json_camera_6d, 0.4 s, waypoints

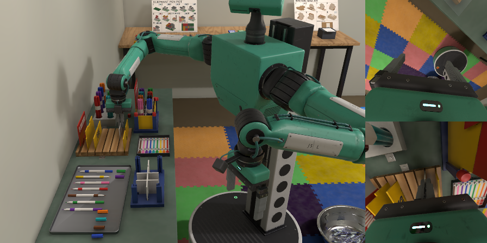R -285 12 1631, 0 88 48, 100 -2 4, 3. L 154 197 893, 0 88 48, -44 -43 79, 110. Base. Camera 850, 0 -88 -48
{"right": {"position": [-0.285, 0.012, 1.631], "rotation": [-0.041, -0.480, 0.876, 0.999, -0.018, 0.037], "gripper": 0.003}, "left": {"position": [0.154, 0.197, 0.893], "rotation": [-0.898, 0.210, -0.385, -0.439, -0.432, 0.788], "gripper": 0.110}, "base": [0.000, 0.000, 0.000]}

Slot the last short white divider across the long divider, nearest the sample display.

{"right": {"position": [-0.283, -0.015, 1.610], "rotation": [-0.041, -0.479, 0.877, 0.999, -0.017, 0.038], "gripper": 0.000}, "left": {"position": [0.155, 0.197, 0.893], "rotation": [-0.898, 0.210, -0.386, -0.439, -0.432, 0.788], "gripper": 0.110}, "base": [0.000, 0.000, 0.001]}
